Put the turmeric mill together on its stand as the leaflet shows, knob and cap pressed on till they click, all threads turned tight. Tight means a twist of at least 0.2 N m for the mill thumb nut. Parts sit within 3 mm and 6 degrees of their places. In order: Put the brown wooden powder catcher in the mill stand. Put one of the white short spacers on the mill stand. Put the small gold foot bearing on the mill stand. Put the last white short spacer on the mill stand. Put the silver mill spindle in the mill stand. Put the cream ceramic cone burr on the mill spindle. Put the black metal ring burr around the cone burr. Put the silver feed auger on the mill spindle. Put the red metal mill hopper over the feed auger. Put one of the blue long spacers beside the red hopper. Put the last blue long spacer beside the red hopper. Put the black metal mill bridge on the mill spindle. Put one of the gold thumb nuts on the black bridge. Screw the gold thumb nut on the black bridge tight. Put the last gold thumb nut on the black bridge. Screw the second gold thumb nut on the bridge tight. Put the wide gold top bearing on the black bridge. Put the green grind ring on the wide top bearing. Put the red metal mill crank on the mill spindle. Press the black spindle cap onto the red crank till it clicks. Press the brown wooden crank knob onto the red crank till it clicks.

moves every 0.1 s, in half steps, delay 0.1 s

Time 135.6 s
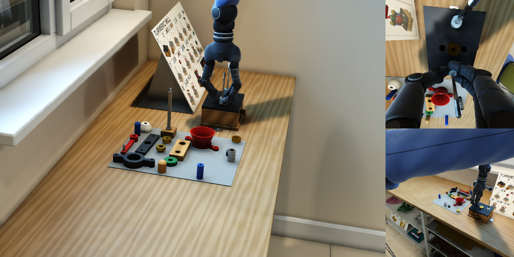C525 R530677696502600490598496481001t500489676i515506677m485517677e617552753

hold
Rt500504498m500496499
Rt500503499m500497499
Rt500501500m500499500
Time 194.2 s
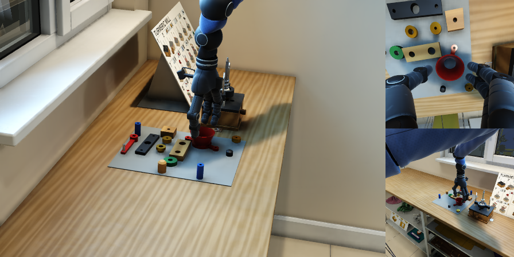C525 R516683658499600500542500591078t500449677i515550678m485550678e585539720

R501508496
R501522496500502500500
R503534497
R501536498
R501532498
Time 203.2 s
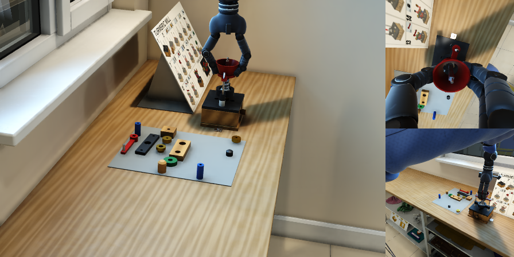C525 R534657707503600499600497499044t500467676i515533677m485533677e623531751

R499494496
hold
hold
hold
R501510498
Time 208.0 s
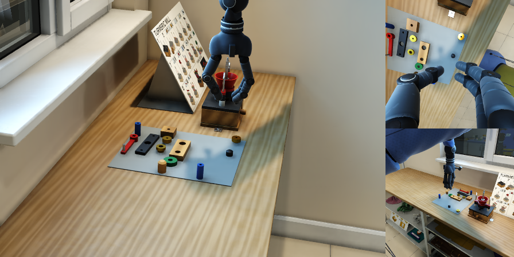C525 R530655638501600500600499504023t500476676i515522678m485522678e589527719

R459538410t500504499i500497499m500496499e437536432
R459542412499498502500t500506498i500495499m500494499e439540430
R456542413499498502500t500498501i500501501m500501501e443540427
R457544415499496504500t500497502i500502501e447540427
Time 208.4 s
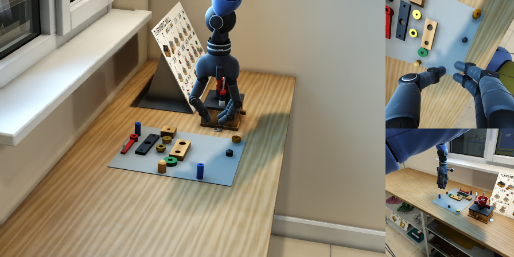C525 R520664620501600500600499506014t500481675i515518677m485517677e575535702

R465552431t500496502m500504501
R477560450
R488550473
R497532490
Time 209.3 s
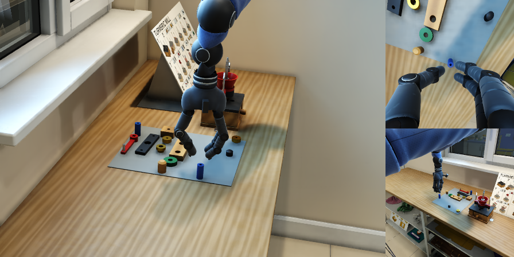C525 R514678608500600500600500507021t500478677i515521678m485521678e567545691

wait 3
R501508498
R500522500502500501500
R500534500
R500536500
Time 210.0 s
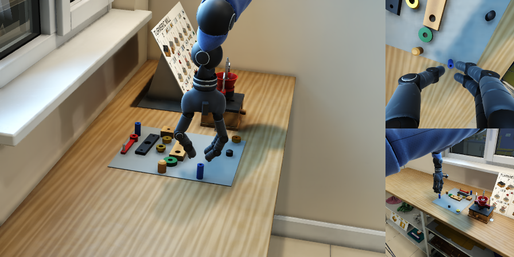C525 R514681609499600500600501507021t500478677i515521678m485521678e566548691

R501534498
R501524496
R503512497
hold
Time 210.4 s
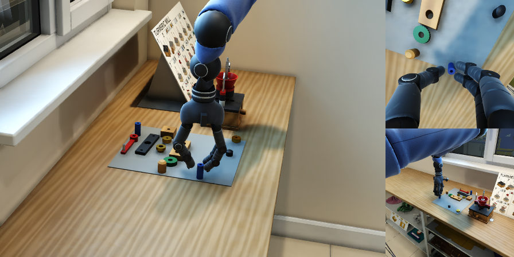C525 R514688609500600500600500507021t500478677i515521678m485521678e565552690

hold
R501498498t500504500i500496500m500496500
Rt500505500i500495500m500495500
Rt500505500m500495500
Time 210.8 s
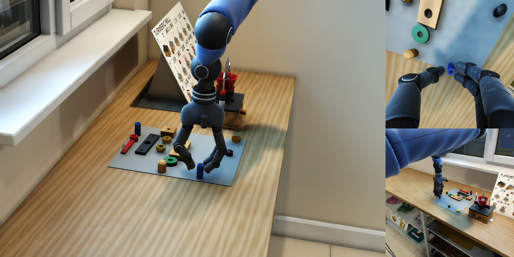C525 R514688609499600500600501507018t500479677i515520678m485520678e565552690

Rt500505500i500495500m500495500
Rt500505500i500495500m500495500
Rt500505500i500495500m500495500
Rt500501500i500495500m500498500
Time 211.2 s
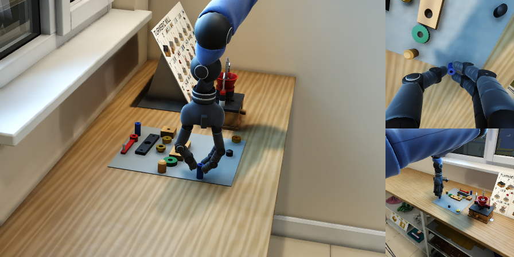C525 R514688609499600500600501507007t500485677i515514678m485514678e565552690

Rt500502499i500499499m500498499
Rt500505497i500497498m500496498
Rt500509496i500496497m500494497
Ri500495498
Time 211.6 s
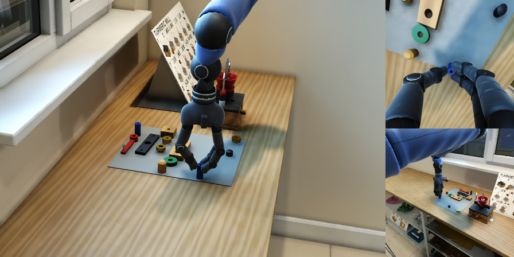C525 R514688609499600500600501507005t500486676i515513678m485513678e565552690

hold
Ri500495498
hold
hold
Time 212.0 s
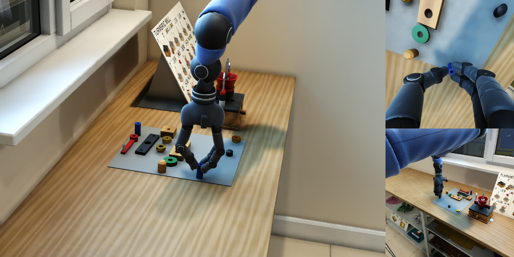C525 R514688609499600500600501507004t500486676i515513678m485513678e565552690

R501486498e501492498
R502470501e504476499
R504446514500498500500e514464515
R508430532e523458531
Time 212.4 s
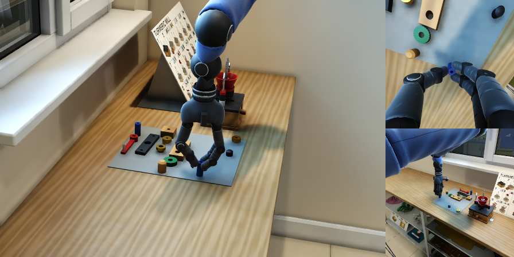C525 R514684609499600500600501508004t500486676i515513677m485513678e567547692

R511424555e534450548
R514426568501498498500e542450557
R516428577
R516428577501498496500
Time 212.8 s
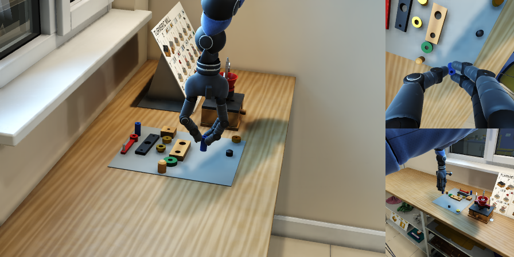C525 R517669622499600500600501509004t500486676i515513677m485513678e576536704

R516426575
R516428575
R516430577501498498500e554458551
R516432582e556458547
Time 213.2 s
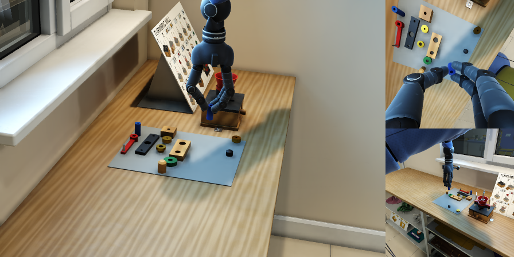C525 R520654639500600500600500510004t500486676i515513677m485513678e588526716

R517434584501498496500e558462547
R517440584e556470547
R517448586e556474545
R519452591501498498500
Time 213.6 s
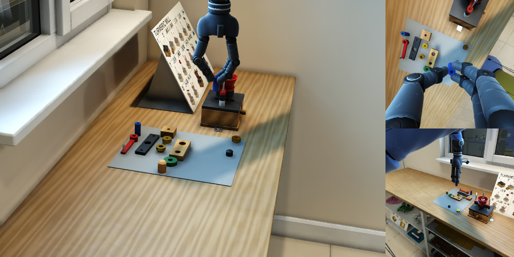C525 R524640658501600500599499511004t500486676i515513677m485513678e601518727

R522460596
R521466598501498496500
R520476600503498497500e549492536
R519484600503498499500e549494536
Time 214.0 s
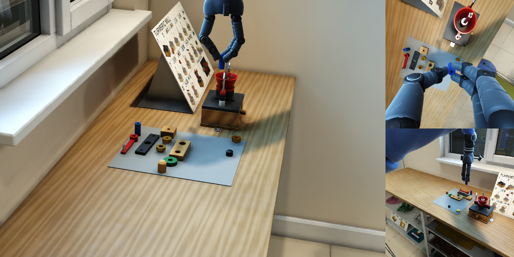C525 R528633680503600500599497513004t500486676i515513677m485513678e615515738

R520490600503498499500e548502538
R522496603e546508537
R522500603501498498500e543512534
R521504598501498498500e540512531
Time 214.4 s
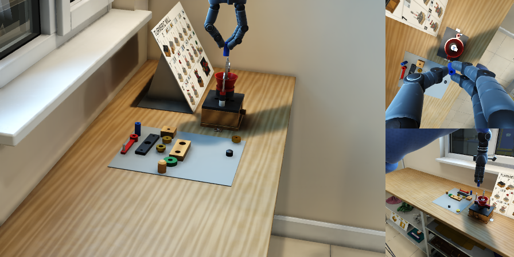C525 R532632702503600501599497514004t500486676i515513677m485513678e626516746

R518522582503498499500
R513538560503498499500
R509542530
R504532508
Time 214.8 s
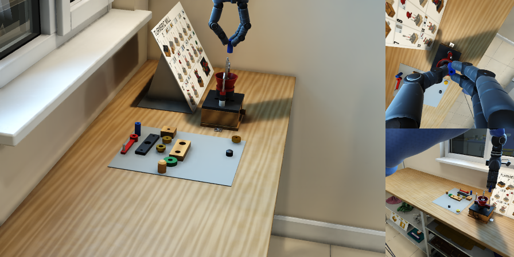C525 R535638719505600501599495516004t500486676i515513677m485513678e630520751

R501514498
hold
R503496497
hold
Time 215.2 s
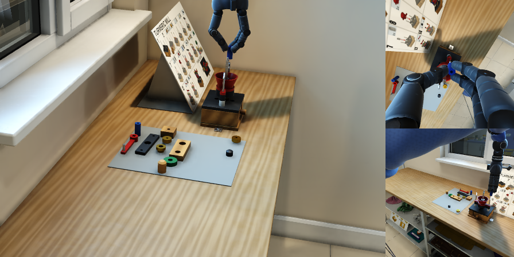C525 R535641719505600501599495516004t500486676i515513677m485513678e630521751

R501498498
hold
hold
hold
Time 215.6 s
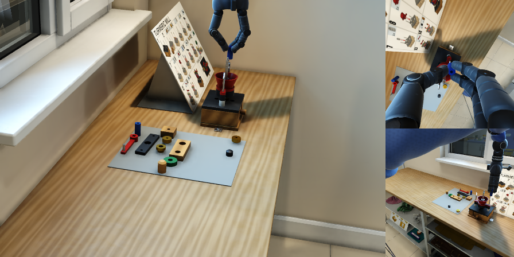C525 R535641719505600501599495516004t500486676i515513677m485513678e630521751

hold
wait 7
R503504499
R503512499
R503514499
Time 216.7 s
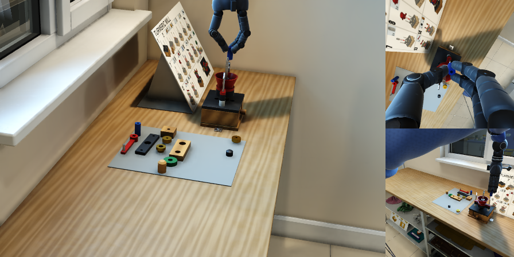C525 R536643720505600501599495516004t500486676i515513677m485513678e630522751

R501512498500502500500
R501510496
R501508496
hold
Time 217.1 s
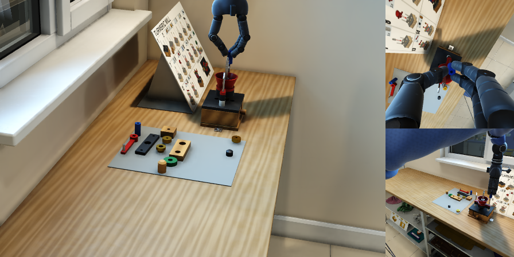C525 R536646720505600501599495515004t500486676i515513677m485513678e629524752

hold
hold
R501506498
R501514498
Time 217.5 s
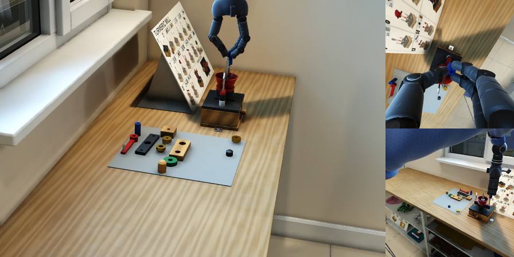C525 R536647720505600501599495515004t500486676i515513677m485513678e629524752

R503518499
R503516497
R503508497
hold
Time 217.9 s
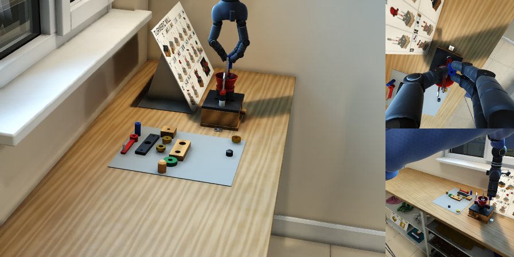C525 R536650720505600501599495515003t500487676i515513677m485513678e628526752

hold
R502502501
R501500503
Re497498497
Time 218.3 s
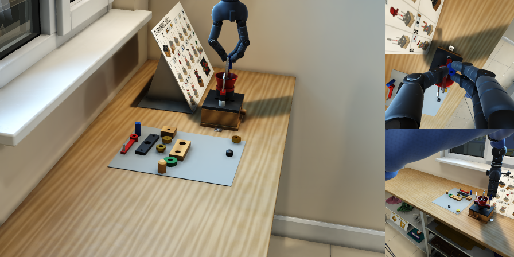C525 R536650720505600501599495515004t500487676i515513677m485513678e628526752

R501496498
R499496496
hold
R499498496
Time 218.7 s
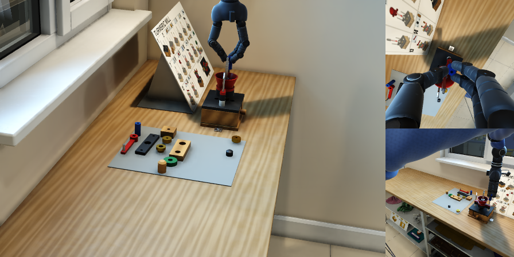C525 R535650720505600501599495515004t500487676i515513677m485513678e628525752

R500498494
hold
R504496495
Rt500506498m500493498
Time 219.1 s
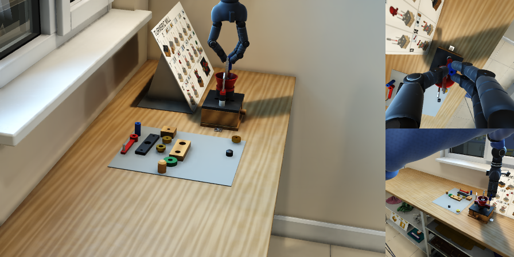C525 R535650719505600501599495515004t500487676i515513677m485513678e628525752

R505496498
hold
R504498499
hold
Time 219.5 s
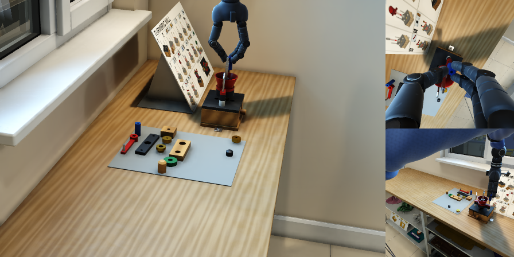C525 R536650719505600501599495515004t500487676i515512677m485513678e628525752

R502498501
R500498500
R500498500
hold
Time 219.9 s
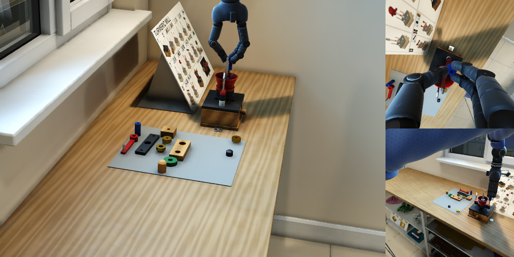C525 R536651720505600501599495515004t500486676i515512677m485513678e628526752

R501496496
hold
hold
hold
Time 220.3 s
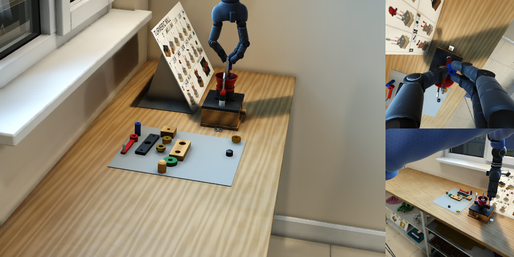C525 R536650720505600501599495515004t500486676i515512677m485513678e628526752

R501506496
R501514496
R501522498
R501524498
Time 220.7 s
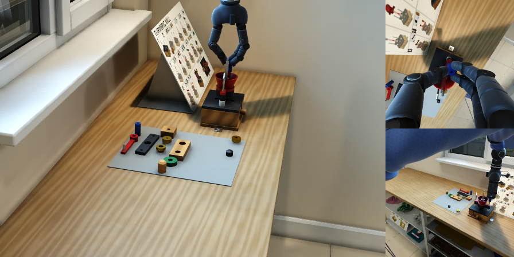C525 R536654720505600501599495515004t500486676i515512677m485513678e627527752

R501520498
R501514498
R503508497
hold
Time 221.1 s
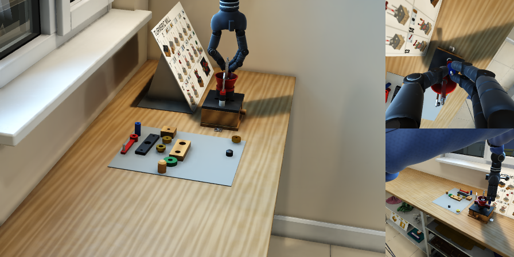C525 R536658720505600501599495515004t500486676i515512677m485513678e626530753

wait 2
Rt500503499i500498500m500497499
Rt500500501i500499500m500499500
Rt500498500i500502500m500502500
R501498498t500497500i500503500m500503500
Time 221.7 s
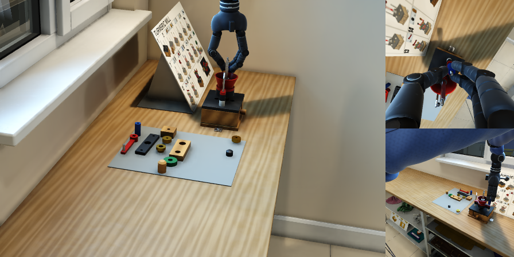C525 R536658720505600501599495515005t500485677i515513678m485513678e626530753

Rt500496499i500504500m500505500
Rt500494500i500507500m500507500
Ri500505500
hold
